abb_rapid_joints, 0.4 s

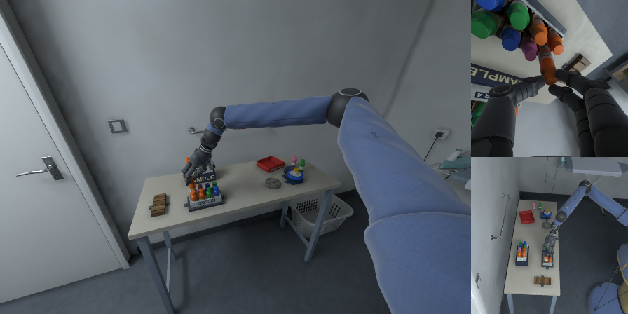R joints 111 36 -108 102 -52 12 40, 852 -45 149, 22 42 -88, -55 80 24, 9, tips 0 -19 176, 15 18 177, -15 9 176. Torso joints 613. Base. Head -19 26. Camera 144 -35 599, 85 -29 -44, -33 -94 0
MoveAbsJ [111.1,36.2,-108.1,101.8,-52.4,12.4,39.7], vmax, fine, tool0;
g_MoveTo 9.3;
Set_thumb [0.0,-18.5,176.1];
Set_index [15.2,17.9,177.2];
Set_middle [-15.2,8.7,175.9];
Set_torso [612.6];
Set_base [0.0,0.0,0.0];
Set_head [-19.1,26.0];

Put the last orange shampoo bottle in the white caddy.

MoveAbsJ [108.9,36.2,-109.7,102.1,-50.0,10.2,39.0], vmax, fine, tool0;
g_MoveTo 0.0;
Set_thumb [0.0,-13.5,174.4];
Set_index [15.2,9.9,174.1];
Set_middle [-15.2,9.1,175.8];
